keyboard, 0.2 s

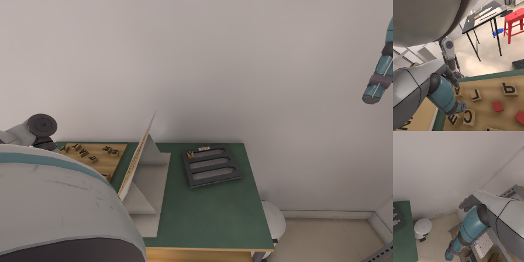R 325 120 302, 0 100 0, 75 0 66, 119, tips 21 -14 152, 30 130 154, 6 130 155. L -493 574 370, 3 100 -3, -45 4 89, 29, tips 21 -24 153, 22 -92 155, 9 -54 93. Base. Camera 1493, 0 60 80, 100 0 0

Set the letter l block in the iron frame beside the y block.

L> a18 f19 s10 e5 x1
